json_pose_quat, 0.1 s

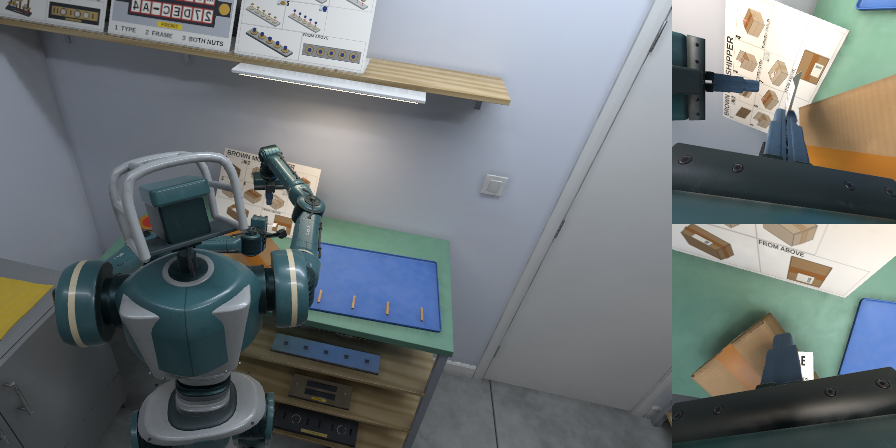R 667 -217 216, 15 0 -99, 0 -100 0, 0. L 539 -189 201, 90 -25 -35, -34 9 -94, 0. Base. Camera -663 -107 1104, 78 -22 -59, -20 -97 10
{"right": {"position": [0.667, -0.217, 0.216], "rotation": [0.002, 0.997, 0.001, 0.074], "gripper": 0.000}, "left": {"position": [0.539, -0.189, 0.201], "rotation": [0.346, -0.498, 0.652, -0.455], "gripper": 0.000}, "base": [0.000, 0.000, 0.000]}

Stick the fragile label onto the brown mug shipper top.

{"right": {"rotation": [0.001, 0.997, 0.001, 0.075]}, "left": {"position": [0.539, -0.190, 0.201], "rotation": [0.347, -0.498, 0.652, -0.454]}, "base": [-0.021, -0.035, 0.092]}
